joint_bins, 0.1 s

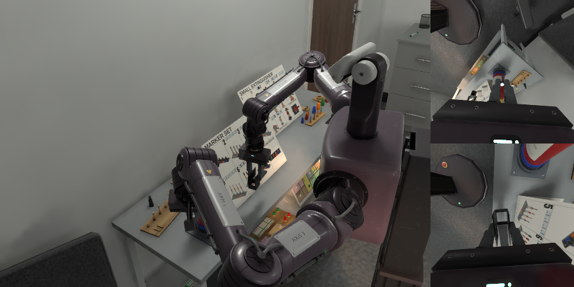R joints 112 50 -118 119 -74 7 -108, 411 -207 175, 0 0 -100, 100 -9 0, 32. L joints 128 69 -108 120 -74 24 -103, 447 214 330, 18 -35 -92, 93 36 5, 8. Torso joints 725. Base. Camera 23 903 1084, 37 -75 -54, -91 -40 -7

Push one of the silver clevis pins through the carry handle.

137 117 129 121 127 140 135 0 128 128 128 128 128 128 128 0 128 128 128 128
